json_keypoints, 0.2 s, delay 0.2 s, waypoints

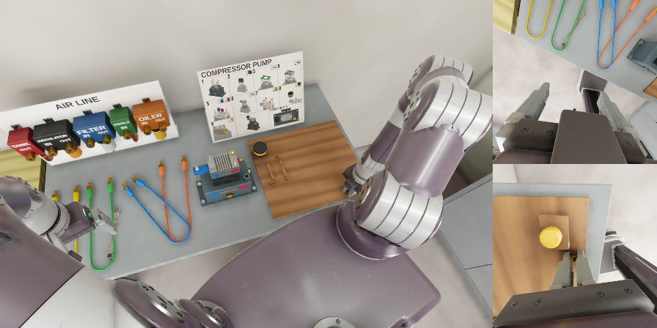R 189 -414 23, 0 0 -100, -100 7 0, 12. L 352 315 322, 0 0 -100, 0 -100 0, 94. Base. Camera 63 97 906, 41 -25 -88, -52 -85 0
{"right": {"points": [189.6, -413.6, 143.0, 205.1, -414.7, 22.9, 172.9, -412.5, 23.1]}, "left": {"points": [352.0, 315.0, 441.7, 351.7, 258.0, 321.7, 351.8, 372.0, 321.7]}, "base": [0.0, 0.0, 0.000]}

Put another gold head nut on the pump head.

{"right": {"points": [190.4, -412.6, 170.3, 200.9, -412.1, 50.4, 181.0, -410.9, 50.3]}, "left": {"points": [351.5, 314.8, 441.8, 351.4, 257.7, 321.9, 351.4, 371.7, 321.8]}, "base": [0.4, 0.5, -0.001]}
